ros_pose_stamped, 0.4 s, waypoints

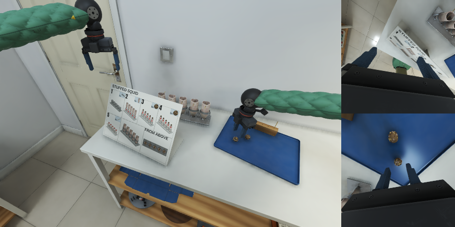R 692 -352 73, 0 0 -100, -96 -26 0, 43. L 806 299 374, 0 0 -100, 0 -100 0, 110. Base. Camera 150 0 641, 77 0 -63, 0 -100 0
right_pose: {position: {x: 0.6921, y: -0.3523, z: 0.0732}, orientation: {x: 0.795, y: -0.607, z: -0.001, w: 0.002}}
right_gripper: {position: 0.0428}
left_pose: {position: {x: 0.8059, y: 0.2987, z: 0.3743}, orientation: {x: -1.000, y: 0.000, z: 0.001, w: 0.001}}
left_gripper: {position: 0.1100}
base: {forward: 0.0000, left: 0.0000, turn_left: 0.000}

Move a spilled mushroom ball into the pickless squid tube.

right_pose: {position: {x: 0.6918, y: -0.3524, z: 0.0679}, orientation: {x: 0.794, y: -0.607, z: -0.001, w: 0.001}}
left_pose: {position: {x: 0.8056, y: 0.2977, z: 0.3747}, orientation: {x: -1.000, y: 0.000, z: 0.000, w: 0.000}}
